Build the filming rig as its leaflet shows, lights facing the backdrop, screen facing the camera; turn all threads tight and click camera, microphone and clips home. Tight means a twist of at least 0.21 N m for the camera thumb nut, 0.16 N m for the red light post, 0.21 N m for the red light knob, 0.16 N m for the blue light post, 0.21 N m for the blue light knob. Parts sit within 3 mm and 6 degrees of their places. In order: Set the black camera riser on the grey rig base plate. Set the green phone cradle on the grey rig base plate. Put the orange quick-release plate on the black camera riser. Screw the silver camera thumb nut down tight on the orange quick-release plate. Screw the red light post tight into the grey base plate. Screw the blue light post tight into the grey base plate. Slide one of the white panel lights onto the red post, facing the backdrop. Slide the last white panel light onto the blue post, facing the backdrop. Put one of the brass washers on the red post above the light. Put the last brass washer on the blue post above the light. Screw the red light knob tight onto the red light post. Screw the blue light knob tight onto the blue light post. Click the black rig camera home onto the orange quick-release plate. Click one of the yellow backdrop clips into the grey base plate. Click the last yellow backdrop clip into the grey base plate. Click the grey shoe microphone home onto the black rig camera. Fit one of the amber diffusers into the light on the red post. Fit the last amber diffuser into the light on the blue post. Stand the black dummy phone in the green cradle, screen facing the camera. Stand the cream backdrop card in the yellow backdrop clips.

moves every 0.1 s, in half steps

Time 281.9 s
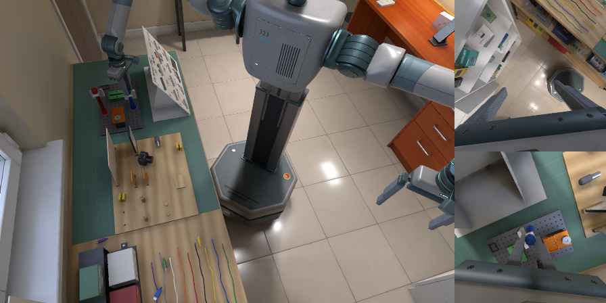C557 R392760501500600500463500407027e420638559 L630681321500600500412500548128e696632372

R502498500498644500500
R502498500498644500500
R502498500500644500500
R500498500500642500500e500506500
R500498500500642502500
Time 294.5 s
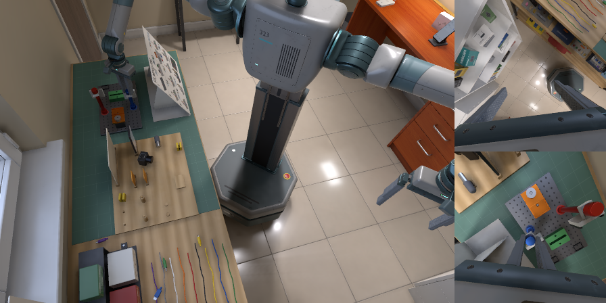C557 R392761501500600500415500552027e421639560 L630681321500600500412500548128e696632372

R500500500500640502500
R500500500498640501500
R500500500500640502500e501506504
R500500500500640502500
R500500500500640502500
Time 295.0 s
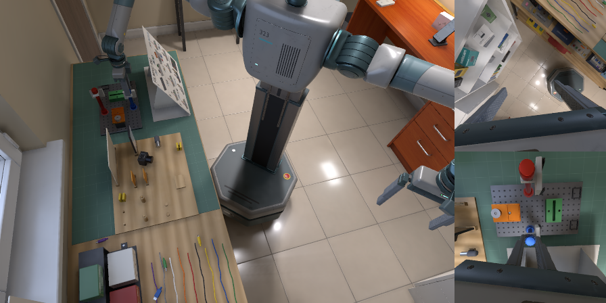C557 R392761501500600500491500600027e421641560 L630681321500600500412500548128e695632372

R500500502500640502500
R500500502500640502500e503506505
R500500502500640502500
R500500502500640502500
R502500500498634500500
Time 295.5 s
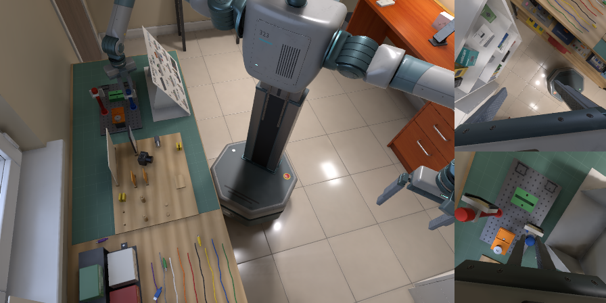C557 R392761501499600501586500550026e422642561 L630681321500600500412500548128e696632372

R502500500498594500500
R500498500500552500500
R500498500500520500500
hold
hold
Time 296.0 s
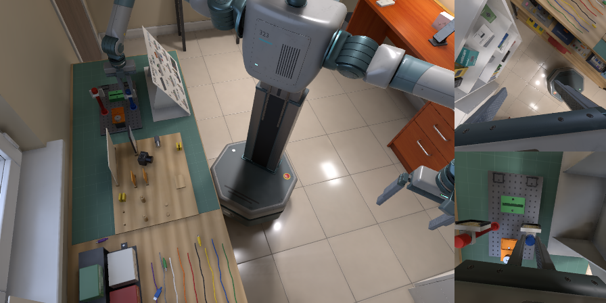C557 R392761501500600501597500523025e421642561 L630681321500600500412500548128e695632372

R500498500500506500532
hold
hold
R501500502
R503490503
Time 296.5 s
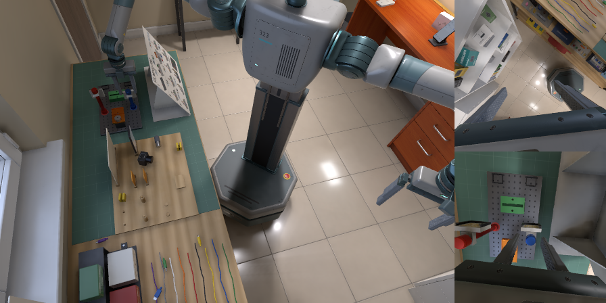C557 R392761500500600501598500521057e421642560 L630681321500600500412500548128e695632372

R503472503e514500520
R507450487498494500500
R516432461498482500500
R528432426500468500500
R540446392500452500500
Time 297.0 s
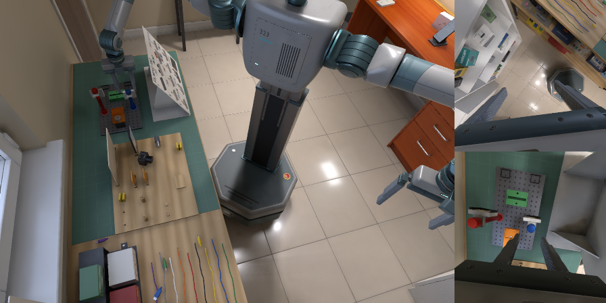C557 R395750493500600500595500532057e423641562 L630681321500600500412500548128e696632372

R548464367500444500500
R550478358500438500500
R553482356500438500500
R553484356500438500500
R555486357500438500500
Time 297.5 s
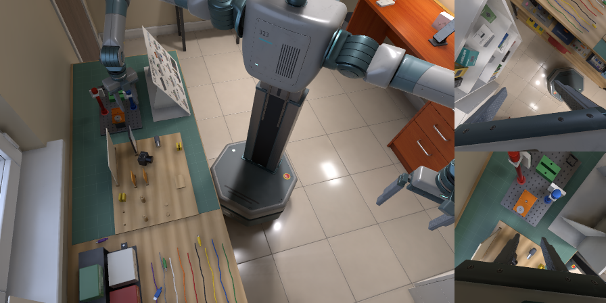C557 R405745462500600501571500570057e410646543 L630681321500600500412500548128e696632372

R555492355498436500500
R553502354498438500500
R551516356500438500500
R548540366500442500500
R545568381500448500500e482544358
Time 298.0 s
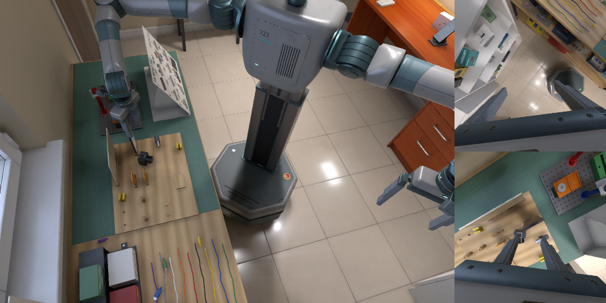C557 R415749431500600501532499595057e400654513 L630681321500600500412500548128e696632372

R536596410498460500500e493548381
R521614445498476500500e501550408
R510610476498488500500
R503592495
R500562502
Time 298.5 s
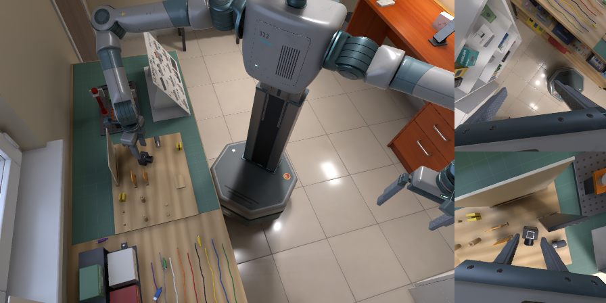C557 R419769421500600501518499598057e399663494 L630681321500600500412500548128e696633372

R499534504
hold
hold
hold
R500498502500500500513
hold
